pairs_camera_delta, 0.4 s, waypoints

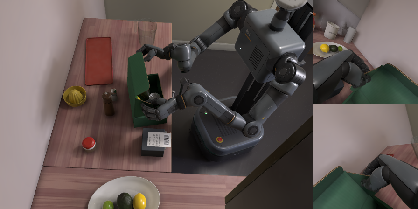R -94 -209 1255, -79 61 -2, -56 -71 42, 0, tips 17 37 123, 24 52 123, 6 53 125, -13 55 121. L -50 3 1113, -87 -17 46, 42 -75 52, 0, tips 17 -37 123, 24 -53 124, 6 -52 124, -13 -57 120. Base. Camera 1135, 5 -54 -84

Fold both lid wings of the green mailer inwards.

R: position x=+6 y=+8 z=+0 rotation rx=-0.3 ry=+3.0 rz=+3.4 thumb thumb_x=+1 thumb_y=+9 thumb_z=-3 index index_x=-1 index_y=-7 index_z=-3 middle middle_x=+0 middle_y=-4 middle_z=-2 ring ring_x=+0 ring_y=+0 ring_z=+0 | L: position x=+6 y=-6 z=+8 rotation rx=-0.3 ry=+2.4 rz=+3.4 thumb thumb_x=+0 thumb_y=-1 thumb_z=+0 index index_x=+0 index_y=+1 index_z=-1 middle middle_x=+0 middle_y=+0 middle_z=-1 ring ring_x=+0 ring_y=+0 ring_z=+0 | base forward=+0 left=+0 turn_left=+0.0
